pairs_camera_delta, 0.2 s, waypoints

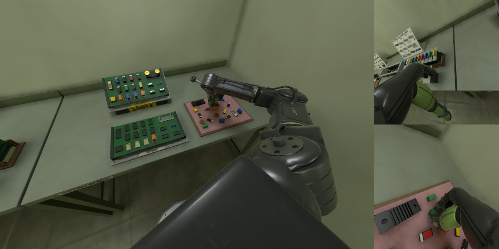R 149 -130 761, -1 64 77, 62 -60 51, 2, tips 15 34 124, 16 59 125, 6 44 68, -10 40 59, -21 40 53. L -553 140 223, 1 64 77, 74 51 -43, 96, tips 15 12 123, 21 -106 124, 4 -106 125, -13 -107 122, -28 -104 102. Base. Head -36 51. Camera 524, 0 -63 -77

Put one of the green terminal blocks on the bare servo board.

R: position x=-3 y=-13 z=-20 rotation rx=+0.0 ry=-0.5 rz=-0.6 grip=-2 thumb thumb_x=+1 thumb_y=+9 thumb_z=-3 index index_x=+1 index_y=-9 index_z=-3 middle middle_x=+0 middle_y=+0 middle_z=-2 ring ring_x=+0 ring_y=+1 ring_z=-2 little little_x=+0 little_y=+1 little_z=-2 | L: position x=+0 y=+0 z=+0 | base forward=+0 left=+0 turn_left=+0.0
